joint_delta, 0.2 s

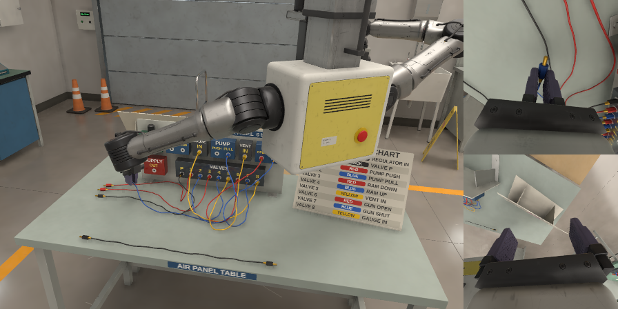R joints 8 114 8 127 119 -88 37, 326 -402 525, 0 0 -100, 0 -100 0, 94. L joints 48 55 -65 73 67 -69 39, 545 479 107, 9 4 -99, 39 -92 0, 13. Torso joints 523. Base. Camera -764 652 828, 82 -39 -43, -42 -91 3

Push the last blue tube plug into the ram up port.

L510508496554499480453487
